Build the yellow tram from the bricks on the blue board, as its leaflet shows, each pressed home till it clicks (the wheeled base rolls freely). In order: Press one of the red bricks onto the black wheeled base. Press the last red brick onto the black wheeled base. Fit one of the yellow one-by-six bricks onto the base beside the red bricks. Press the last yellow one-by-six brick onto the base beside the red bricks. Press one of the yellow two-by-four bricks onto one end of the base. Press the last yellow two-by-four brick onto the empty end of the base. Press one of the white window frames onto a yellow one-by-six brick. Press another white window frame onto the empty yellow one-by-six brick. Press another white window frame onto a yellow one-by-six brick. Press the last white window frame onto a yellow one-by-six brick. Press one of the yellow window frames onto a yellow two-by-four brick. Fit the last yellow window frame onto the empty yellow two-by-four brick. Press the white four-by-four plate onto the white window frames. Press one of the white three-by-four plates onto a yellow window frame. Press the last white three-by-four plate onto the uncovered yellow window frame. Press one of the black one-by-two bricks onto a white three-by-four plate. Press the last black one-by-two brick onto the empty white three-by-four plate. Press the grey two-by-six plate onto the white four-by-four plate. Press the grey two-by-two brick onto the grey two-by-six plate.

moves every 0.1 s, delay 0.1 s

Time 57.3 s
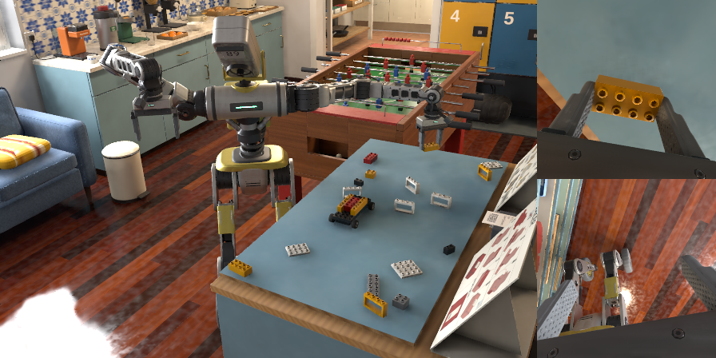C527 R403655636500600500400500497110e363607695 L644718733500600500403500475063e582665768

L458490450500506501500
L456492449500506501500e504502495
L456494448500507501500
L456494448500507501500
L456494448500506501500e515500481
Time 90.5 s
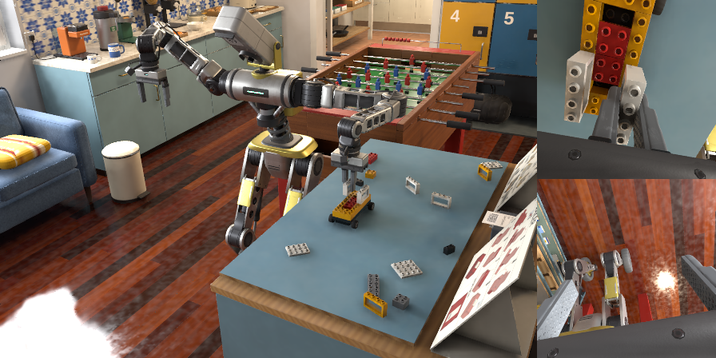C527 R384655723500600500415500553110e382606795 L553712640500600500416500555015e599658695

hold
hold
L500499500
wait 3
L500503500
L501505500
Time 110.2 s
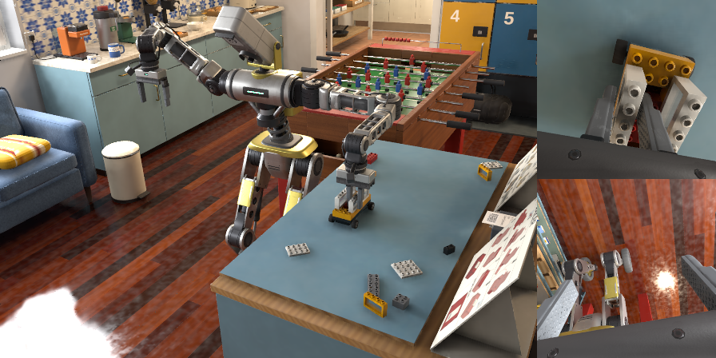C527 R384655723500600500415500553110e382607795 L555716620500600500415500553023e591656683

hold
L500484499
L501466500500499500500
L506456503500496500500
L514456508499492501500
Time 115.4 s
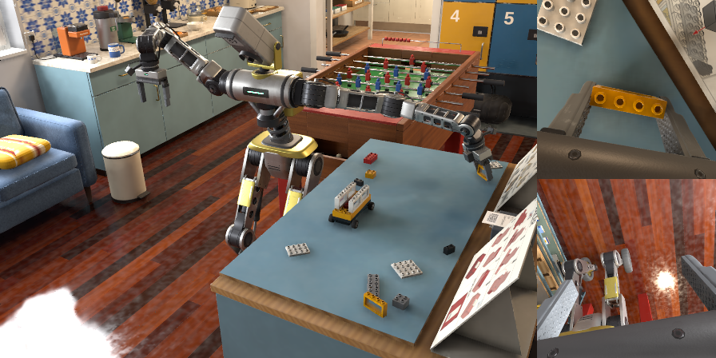C527 R384655723500600500415500553110e382607795 L682726686538592508520500402063e605669727

L447493486e497504527
L439501484e496506522
L436506483e496508515
L444510485
L459513489
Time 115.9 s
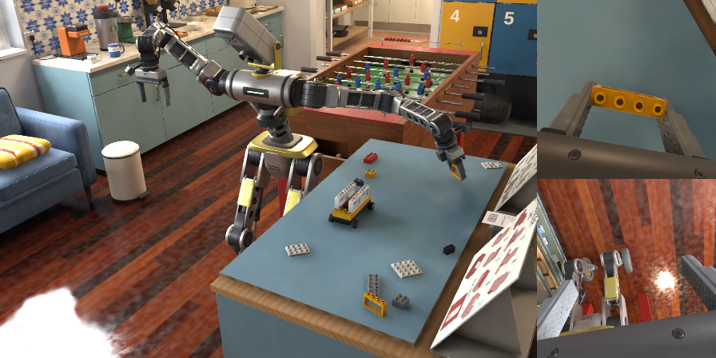C527 R384655723500600500415500553110e382607795 L654722679539592508520500402063e604671741

L477513494
L492509498
L499504499
L500503500
hold
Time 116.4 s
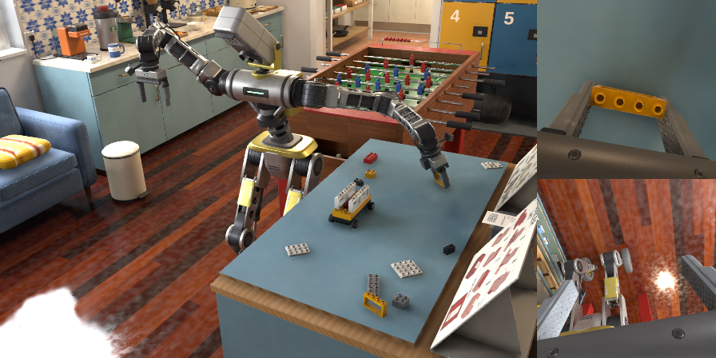C527 R384655723500600500415500553110e382607795 L642727676538592508521500402063e603673741

L500501500
L500501500
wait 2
L500500500500499500517
hold
L500500500500500500500
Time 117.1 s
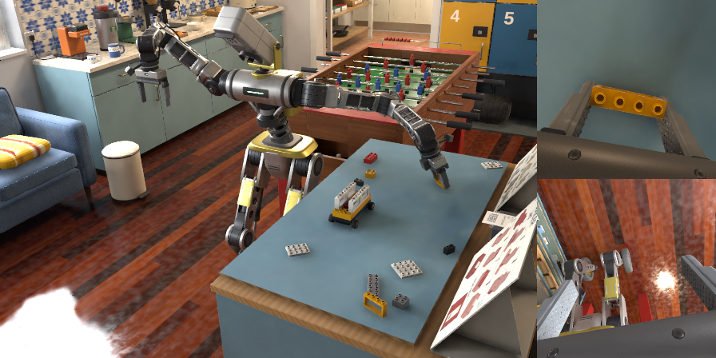C527 R384655723500600500415500553110e382607795 L642727676538592508521500402071e603673741

hold
hold
hold
L500485500500503501500
L500471499500508502500e501492504
L500471498500519505500e499493510
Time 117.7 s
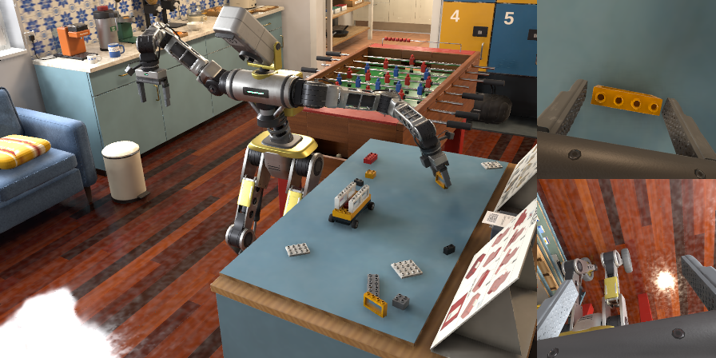C527 R384655723500600500415500553110e382607795 L642723676538592507517500402080e603672742

L500479498500529507500e498494513
L500487498501535509500e498494512
L499493498502537509460e499496507
L499496498503537509500e501495500
L500498500505538508500e502495496
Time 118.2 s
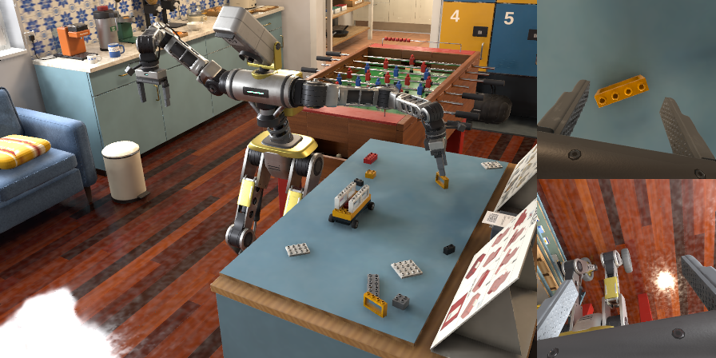C527 R384656723500600500415500553110e382607795 L642714675522597490459500409060e603669747

L499499501506538507500
L499499501507537507500
L500500501508536506500e504493485
L500502501507534504500
L500507502506527503500
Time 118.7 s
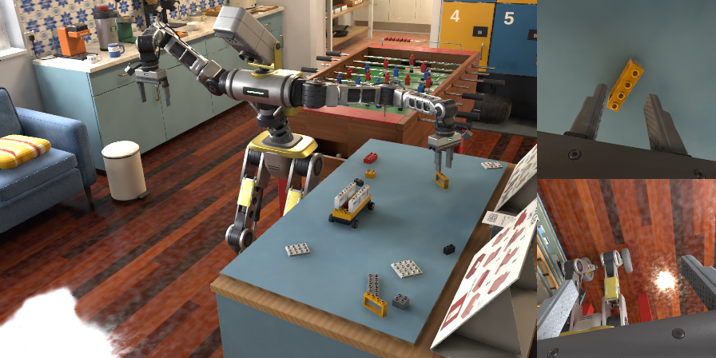C527 R384655723500600500415500553110e382607795 L641714675503600495410500457040e605665742

L501510502505519501500
L500507501502510500500
hold
L500500500500500500500
hold
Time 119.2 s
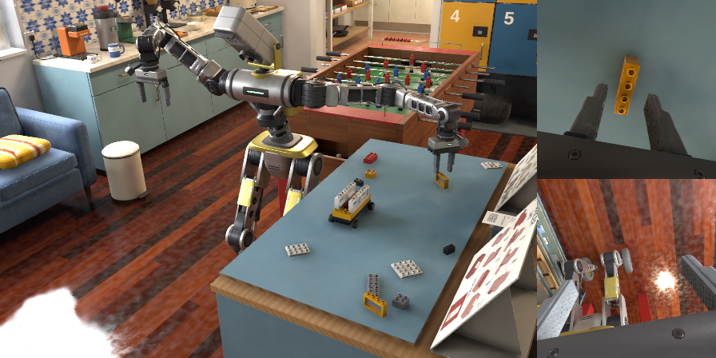C527 R384655723500600500415500553110e382607795 L641717676500600500402500480040e605663738

L500502500
L500512501
L500522501500499500500e499512499
L500524500
L500521500
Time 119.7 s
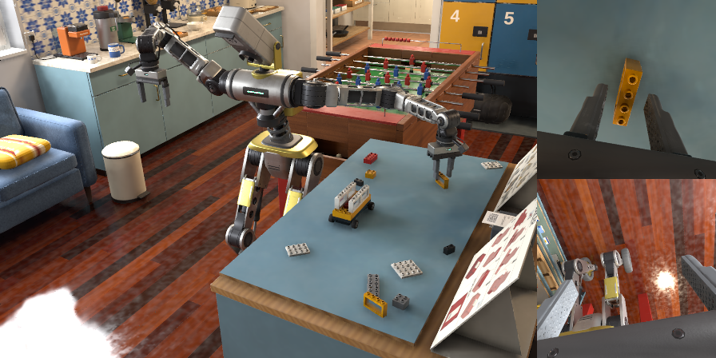C527 R384655723500600500415500553110e382607795 L641722676500600500402500479040e605666738

L500514500
L500507500
hold
hold
L500500500500500500460
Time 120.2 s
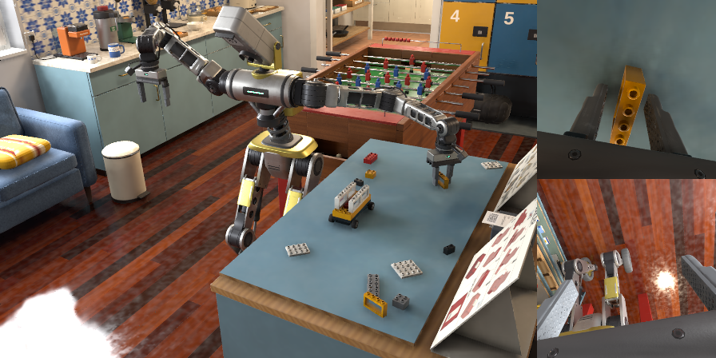C527 R384655723500600500415500553110e382607795 L641729676500600500402500479040e605668738

hold
hold
hold
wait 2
L494485497500498500500
L485470494500496500500
